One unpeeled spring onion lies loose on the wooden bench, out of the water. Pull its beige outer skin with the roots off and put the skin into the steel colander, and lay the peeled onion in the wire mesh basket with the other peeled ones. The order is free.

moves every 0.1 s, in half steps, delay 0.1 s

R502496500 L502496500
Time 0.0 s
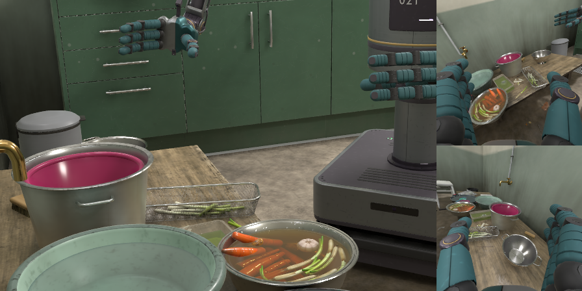C518 R450570752472507404405482527202t500381732i537616735m500616735r463616735e520462829 L590575607401507512513527595202t500620732i537383734m500383734r463383734e755491611

Ri500504499r500504499
Ri500517493r500517493
Ri500528487r500528487
Ri500537478r500537478
Ri500527482r500527482
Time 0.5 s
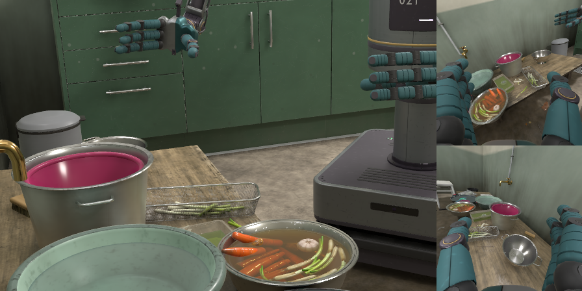C518 R450570752472507404405482527202t500381732i537644722m500616735r463644722e520462829 L590575607401507512513527595202t500620732i537383734m500383734r463383734e756490611

Ri500519485r500519485
Ri500510492r500510492
Ri500506495r500506495
hold
Li500497499r500497499
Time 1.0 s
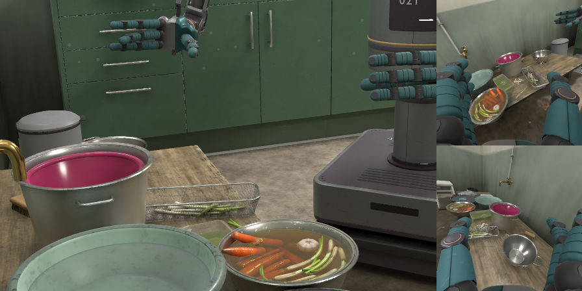C518 R450570752472507404405482527202t500380732i537664707m500616735r463664707e520462829 L590575607401507512513527595202t500620732i537383734m500383734r463383734e756490611

Ri500503497r500503497 Li500483493r500483493
Li500472487r500472487
Li500463478r500463478
hold
Li500480485r500480485
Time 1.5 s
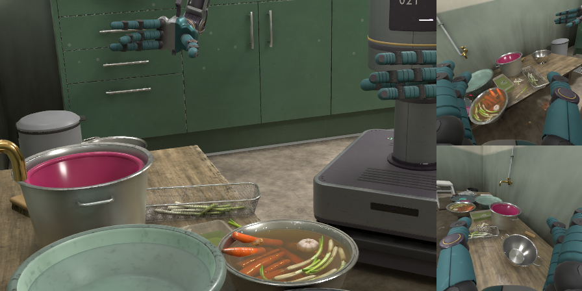C518 R450570752472507404405482527202t500381732i537661709m500616735r463661709e520462829 L590575607401507512513527595202t500620732i537350718m500383734r463350718e756490611

hold
hold
R504496498i500503497r500503497 Lt500499500i500499499m500501500r500499499
R509502487499504492500t500506500m500494500 Lt500494500m500506500
R517508471498510482500t500512500m500489500 Lt500488500m500512500
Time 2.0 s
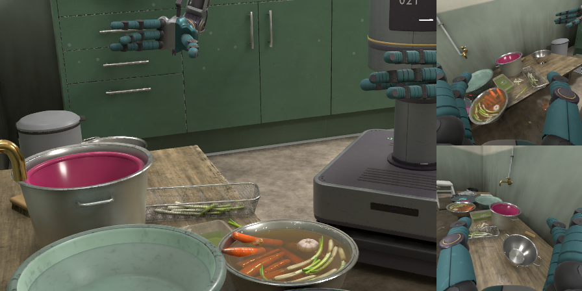C518 R451570752472507404405482527202t500381732i537661709m500616735r463661709e520462829 L590575607401507512513527595202t500619732i537336707m500384735r463336707e756490611

R524514454496514474500t500511500m500489500 L502498500t500489500m500512500
R531516447497516470500t500509499m500489499 Lt500490500m500511500
R534518441497516468500t500507500m500489500 Lt500493500m500511500
R534518441497516466500t500506500m500489500 Lt500494500m500511500
R534518441499516466500t500507500m500488500 Lt500494499m500511499
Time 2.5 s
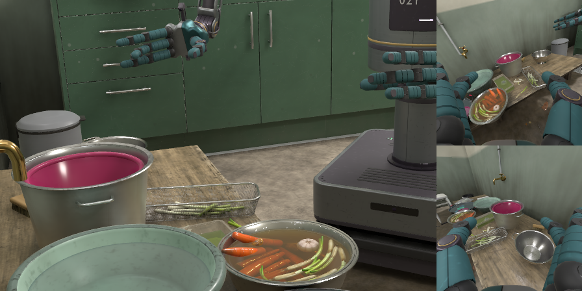C518 R457576738460513409409510541171t500397732i537660710m500596735r463660710e520457829 L590575607401507512513527595169t500603733i537338709m500405735r463338709e755491611

R532518443499516466500t500507500m500489500 Lt500493499m500511500
R532518441501516466500t500508500m500489500 Lt500492499m500512500
R530518439501516466500t500508500m500488500 Lt500492500m500513500
R532518439503516466500t500508499m500488500 Lt500491500m500512500
R532520441505516466500t500508499m500488500 Lt500491500m500512500
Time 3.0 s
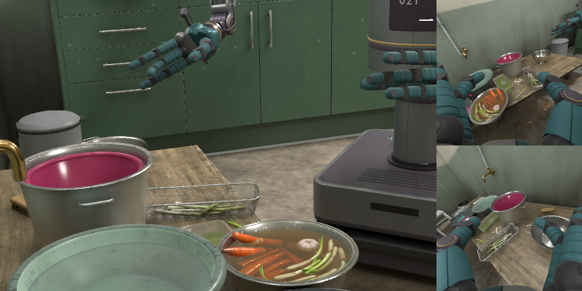C518 R464581724453525415423534553145t500407733i537660710m500580735r463660710e518454828 L590575607401507512513527595143t500593732i537338709m500422734r463338709e755491611

R532518441505516468500t500509499m500488500 Lt500491500m500512500
R532520439505518468500t500509500m500488500 Lt500490500m500512500
R532520439505518466500t500510500m500488500 Lt500490500m500512500
R532520437507518467500t500511500m500488500 Lt500489500m500512500
R530520439507520469500t500511500m500488500 Lt500490500m500512500
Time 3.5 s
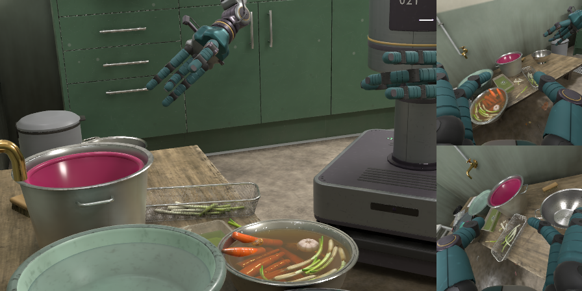C518 R472589708449544426448553567111t500421732i537660710m500560735r463660710e514451821 L590575607401507512513527595109t500578732i537338709m500441734r463338709e755491611

R530522437507520469500t500510500m500488498 Lt500490500m500512496
R530522437509520469500t500509500m500488490 Lt500491500m500512489
R530522437509522469500t500512500m500488484 Lt500488500m500511484
R530522437511522471500t500512500m500488479e455488403 Lt500488500m500512481
R530524441511522473500t500512500m500489485e459490404 Lt500488500m500511487
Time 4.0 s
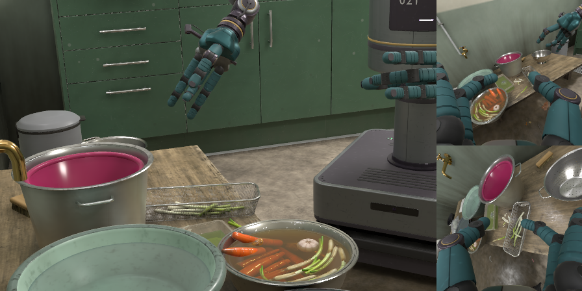C518 R479596693450560437475560576078t500435732i537660710m500541722r463660710e506450808 L590575607401507512513527595077t500565732i537338709m500459721r463338709e756491611

R520516456510516481500t500512500m500490492e469492421 Lt500488500m500510493
R515510473507510489500t500512493m500491498e481496448 Lt500488493m500508498
R507502487505506492500t500512487m500495500e487492463 Lt500488486m500506499
R507500487503504494500t500511482m500495500e486484458 L502494502t500489481m500505499
R505502486503504494500t500511482e485484448 Lt500489482m500503500
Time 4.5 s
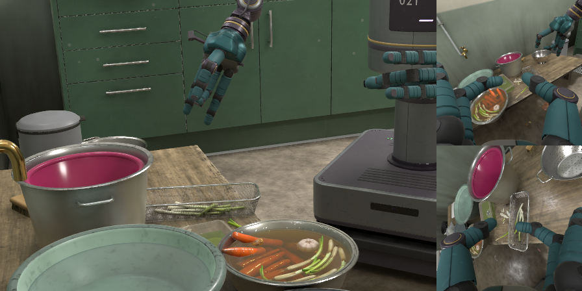C518 R483600685453570447493557582043t500456720i537660710m500527711r463660710e499448790 L590575607401507512513527595042t500544720i537338709m500474710r463338709e756491611

R505502484503506494500t500511488e484482436 Lt500490488
R511508487503506492500t500508494e479468404 L502498500t500492494
R513506485503506494500t500506498e477452363 Lt500494499
R505500484504504496500t500504500e483442338 Lt500495501
R507502487505506494500t500504501e492440330 Lt500496501
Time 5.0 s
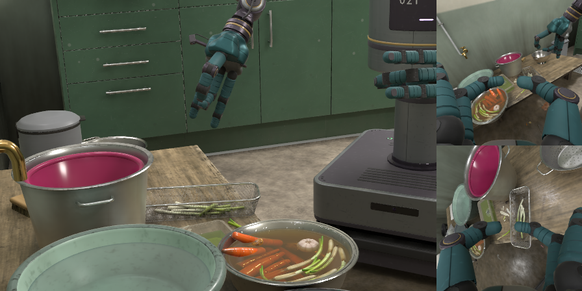C518 R486602681454573449499557582029t500468707i537660710m500525710r463660710e496443774 L590575607401507512513527595029t500532707i537338709m500475711r463338709e756490611

R507502487507506495500t500502501m500499500e504448330 Lt500498500i500498498m500501499r500498498
R505500488507506495500t500503499i500501499m500496498r500501499e516454329 Lt500497499i500501500m500504498r500501500
R501498488506506497500t500501500i500504496m500499500r500504496e529460324 Lt500499500i500498498m500501500r500498498
R505500488507506495500t500502499i500502498m500497499r500502498e541468323 Lt500498499i500498498m500503499r500498498
R509504487507508495500t500502500i500506494m500502501r500506494e548476328 Lt500499500i500496496m500498501r500496496
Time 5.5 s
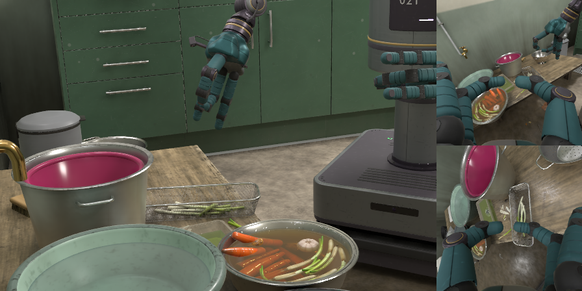C518 R487604679457576452506556583024t500471707i537659711m500523710r463659711e499430729 L590575607401507512513527595023t500529707i537342712m500477710r463342712e756490611

R503498486e560482329 L500498502i500494494r500494494
R503498486506508499500t500501501i500506494r500506494e570486332 L500496502t500499501i500494494r500494494
R507504487506506497500i500504496r500504496e577500343 Li500494494r500494494
R507504487506508497500e582504353 Li500493494r500493494
R503500486506508499500i500504496r500504496e592512358
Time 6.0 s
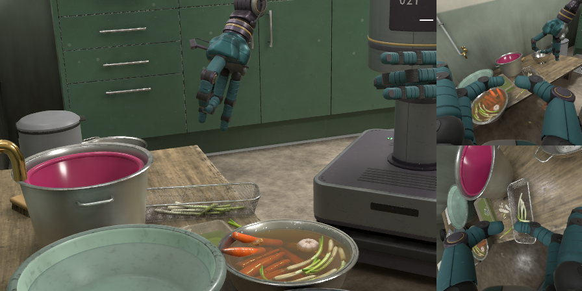C518 R488606676459579455512554583024t500473708i537658712m500524710r463658712e513428694 L590575607401507512513527595023t500528708i537343713m500476710r463343713e756491611

R506502482506510499500i500504496r500504496e609518352
R508506477506510497500i500504496r500504496e622528353
R508506475507510495500i500504496r500504496e616524374
R506506476507510495500i500504496r500509492e595520409
R508508481507512495500i500504496e572512437
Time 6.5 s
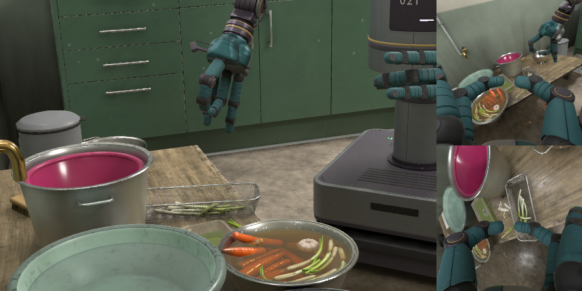C518 R489607672460582460521551584024t500473708i537654715m500524710r463654715e533431669 L590575607401507512513527595023t500527708i537336707m500476710r463336707e756491611

R514512477507514495500i500506495r500509492e563504448
R520518462509520489500r500506494e565498452
R525526448510526483500r500506495e560490458
R528532438510530479500i500506494e554492465
R528532440510532479500i500506494e547496470
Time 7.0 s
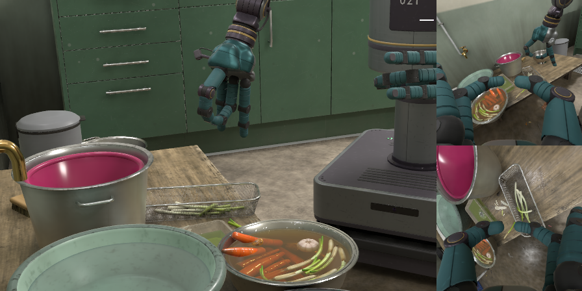C518 R493612663464589471540543581024t500473708i537656714m500524710r463661710e547431658 L590575607401507512513527595023t500527708i537336707m500476710r463336707e756490611

R528534440512532479500r500503497e536502477
R525534444510532479500i500512489r500501499e521508486
R526532442508532481500r500501499e500512498
R523536448508532481500e479518510
R523536446506532480500i500506494e462524520
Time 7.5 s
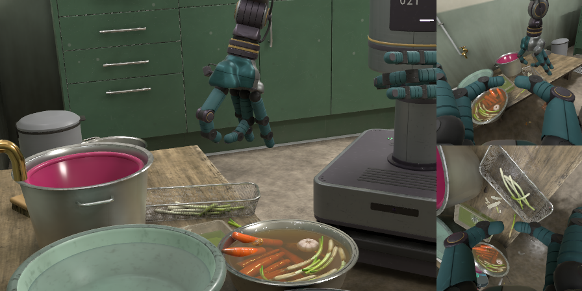C518 R500622648475596487568527568024t500473708i537660710m500524710r463662708e553431654 L590575607401507512513527595023t500527708i537336707m500476710r463336707e756490611

R523538448506532482500i500506495
R521540450504532482500
R521542452502534482500i500505495
R518542456500534482500i500501498e420560559
R520544456498534482500i500501499e422572563 Le494500497
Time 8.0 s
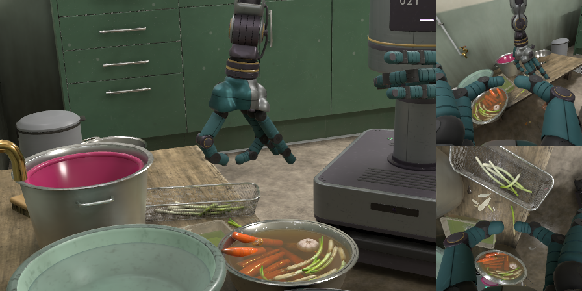C518 R507635634489599500590510542024t500473708i537662709m500524710r463662708e539442663 L590575607401507512513527595023t500527708i537336707m500476710r463336707e756490611

R514546457496534484500i500505496e432580562
R518554460496532484500e444596557
R518564460495524489500i500502498e470600541
R520570464495516493500
R517572469i500499501
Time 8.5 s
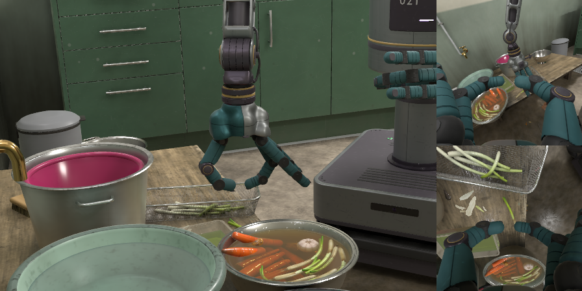C518 R511647625499600502598500520024t500473708i537665706m500524710r463662708e529459672 L590575607401507512513527595023t500527708i537336707m500476710r463336707e756490611

R512566479
R507552489
R505536494
R502516498
R502504500
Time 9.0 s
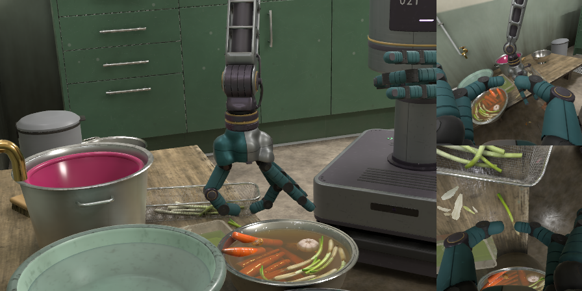C518 R513662621501600501598499518024t500473708i537664707m500524710r463662708e532479675 L590575607401507512513527595023t500527708i537336707m500476710r463336707e756490611

hold
hold
hold
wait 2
R500494502 L500494504
hold
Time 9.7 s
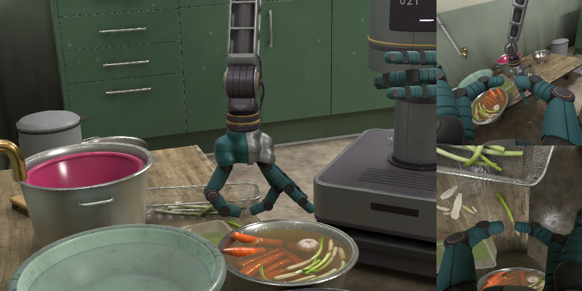C518 R513662621500600500598500518024t500473708i537664707m500524710r463662708e532478674 L590575607401507512513527595023t500527708i537336707m500476710r463336707e756490611

hold
R500496500
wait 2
R502504500
R506514499500502500500
R508526499500504500500
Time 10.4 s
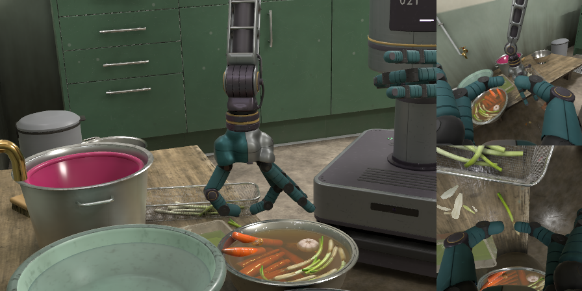C518 R513661620500600500598500518024t500473708i537664707m500524710r463662708e532478674 L590575607401507512513527595023t500527708i537336707m500476710r463336707e756490611

R510534497500506500500
R508540499
R506538499
R502532502498502502500
R502524500
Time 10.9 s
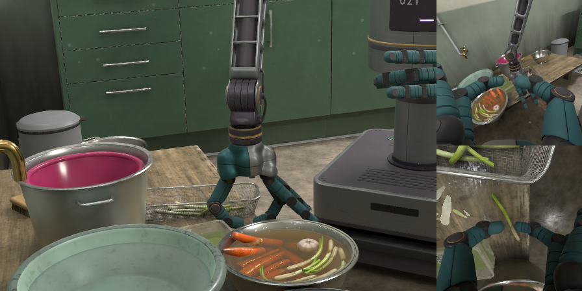C518 R515672620501600501599499515024t500473708i537664707m500524710r463662708e537492676 L590575607401507512513527595023t500527708i537336707m500476710r463336707e756490611

R502514500
hold
R500498500
hold
hold
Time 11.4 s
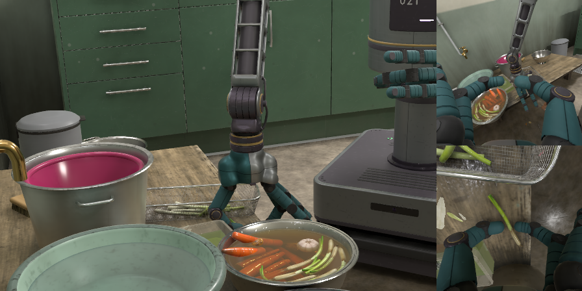C518 R515675620500600500599500514023t500473708i537664707m500524710r463662708e538494676 L590575607401507512513527595023t500527708i537336707m500476710r463336707e756490611

R500494502
R500492502t500503500m500498500r500502498
R500492502t500505500m500495500
hold
Rt500504500m500495500
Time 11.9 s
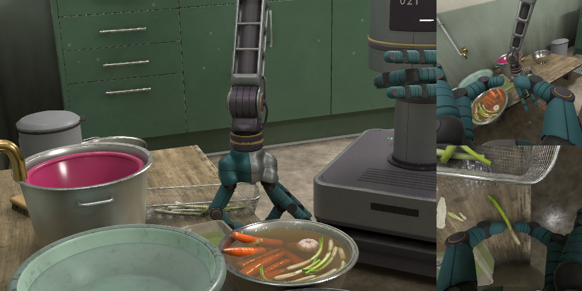C518 R515674620500600500599500515018t500476708i537664707m500522710r463662709e537493676 L590575607401507512513527595023t500527708i537336707m500476710r463336707e756490611

R500496502t500504500m500495500
Rm500495500
Rt500504500m500495501
R500496500t500504499m500495500
Rt500504500m500495500
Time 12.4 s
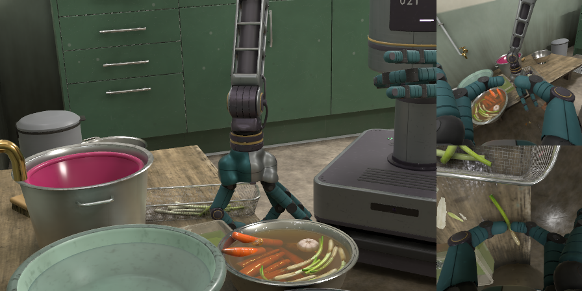C518 R515674620500600500599500515006t500481708i537664707m500515711r463661709e537493676 L590575607401507512513527595023t500527708i537336707m500476710r463336707e756490611

Rt500504500m500495500
R502496500t500501500
Rt500501499i500498502m500497498r500502498
Rt500502497i500491507m500496496r500496503
Rt500502498i500490508r500492507
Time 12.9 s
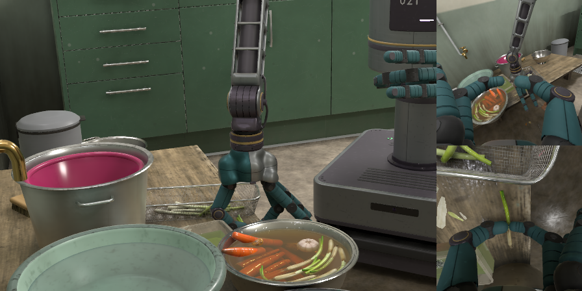C518 R515674620500600500599500515000t500483708i537663707m500511711r463661710e537493676 L590575607401507512513527595023t500527708i537336707m500476710r463336707e756490611

Rt500504498i500490508m500495497r500491507
Ri500490508r500494505
Rt500503499i500490507r500495504
Ri500489507r500494504
R500492500i500490506r500497502
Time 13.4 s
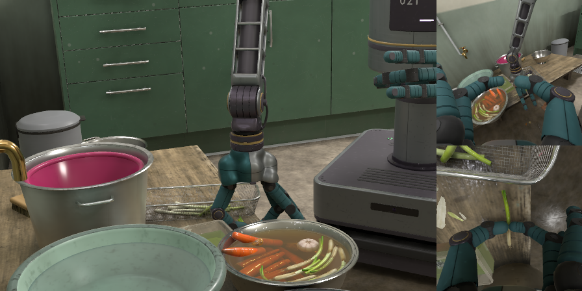C518 R515674620500600500599500515000t500483708i537646721m500511710r463649719e537493676 L590575607401507512513527595023t500527708i537336707m500476710r463336707e756490611

R500484502i500490506
R500474502i500490505r500504497
R500468502
R502460500e495466487
R500448500
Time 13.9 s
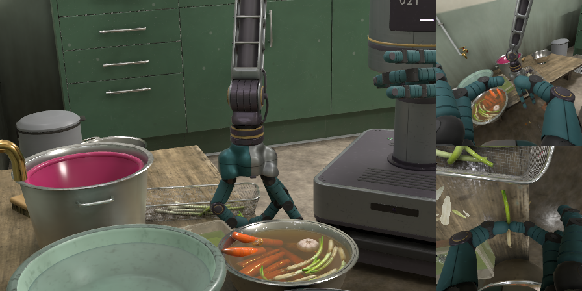C518 R515669620500600499599501515000t500483708i537632728m500511711r463641725e536488675 L590575607401507512513527595023t500527708i537336707m500476710r463336707e756490611

R500436498
R500434502
R502450502
R502474500
hold
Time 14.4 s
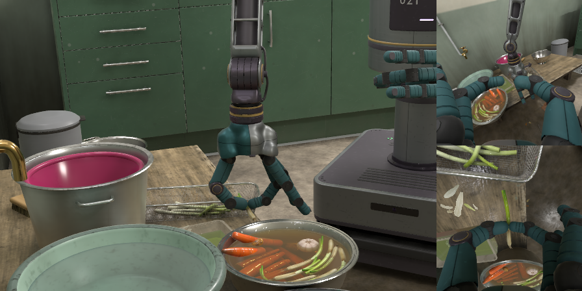C518 R515656620499600499599501515000t500483708i537632728m500511711r463641725e533471672 L590575607401507512513527595023t500527708i537336707m500476710r463336707e756490611

R500500502
hold
R500494502500498500500
R502482502494486501500
R502468504487472505500
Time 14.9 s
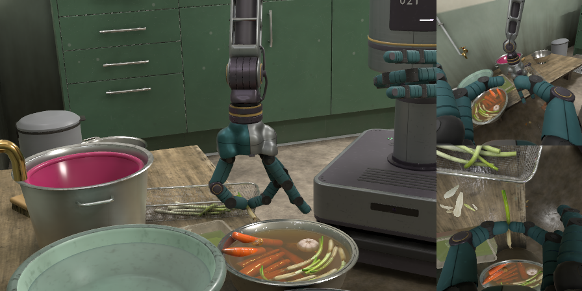C518 R515656620500600500599500516000t500483708i537632728m500511711r463641725e532472672 L590575607401507512513527595023t500527708i537336707m500476710r463336707e756490611

R501458506485464507500
R501458508485464507500
R499460512485464507500
R499462514485464507500
R499462514485464505500
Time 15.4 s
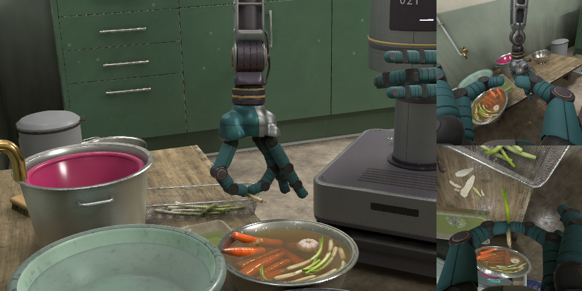C518 R515646621495599484587512547000t500483708i537632728m500511711r463641725e532454669 L590575607401507512513527595023t500527708i537336707m500476710r463336707e756490611

R499464514487464505500
R496466520487464507500
R500466520485464507500e507474493 L498496502
R498468524485466507500e500480500 L490498503504498496500e496500498
R494468524487466507500e493484505 L477500508511498493500e494502497
